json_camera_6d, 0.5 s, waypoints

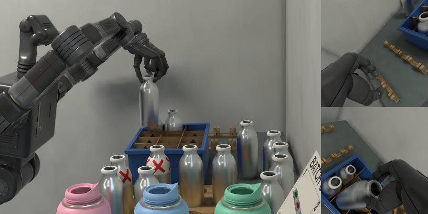R -42 -100 1873, 7 98 20, 99 -9 11, 30, tips 16 23 124, 24 67 125, 6 67 125, -10 42 56, -22 42 51. L -21 -137 2234, 5 98 20, -92 -3 39, 26, tips 15 -27 124, 21 -68 126, 4 -67 125, -9 -33 67, -20 -33 62. Base. Camera 1384, -5 -98 -21
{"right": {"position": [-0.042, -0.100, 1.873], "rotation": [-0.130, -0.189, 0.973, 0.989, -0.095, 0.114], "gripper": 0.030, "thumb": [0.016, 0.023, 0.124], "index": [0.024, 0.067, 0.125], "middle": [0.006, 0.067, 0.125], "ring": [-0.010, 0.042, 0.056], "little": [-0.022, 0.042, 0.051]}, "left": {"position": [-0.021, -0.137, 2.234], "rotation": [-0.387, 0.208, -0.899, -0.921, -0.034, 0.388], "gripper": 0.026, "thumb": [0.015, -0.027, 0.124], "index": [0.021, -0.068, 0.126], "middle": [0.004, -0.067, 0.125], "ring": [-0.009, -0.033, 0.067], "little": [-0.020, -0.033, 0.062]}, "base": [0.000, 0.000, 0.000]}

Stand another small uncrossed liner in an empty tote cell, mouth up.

{"right": {"position": [-0.038, -0.024, 1.888], "rotation": [-0.130, -0.181, 0.975, 0.989, -0.098, 0.113], "gripper": 0.015, "thumb": [0.017, 0.036, 0.122], "index": [0.023, 0.059, 0.123], "middle": [0.006, 0.060, 0.122], "ring": [-0.010, 0.042, 0.057], "little": [-0.022, 0.042, 0.051]}, "left": {"position": [-0.021, -0.137, 2.234], "rotation": [-0.387, 0.208, -0.898, -0.921, -0.033, 0.388], "gripper": 0.025, "thumb": [0.016, -0.028, 0.124], "index": [0.021, -0.068, 0.126], "middle": [0.004, -0.066, 0.124], "ring": [-0.010, -0.033, 0.068], "little": [-0.020, -0.034, 0.063]}, "base": [0.000, 0.000, 0.000]}
